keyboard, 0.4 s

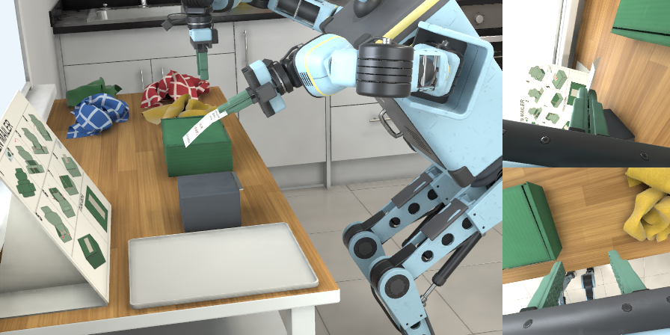R -147 398 1940, 0 100 -1, -17 1 99, 60. L -76 399 1537, -90 41 -16, 41 91 7, 0. Base. Camera 570, -1 33 95, 100 5 0

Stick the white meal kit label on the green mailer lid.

L> a20 f2 w78
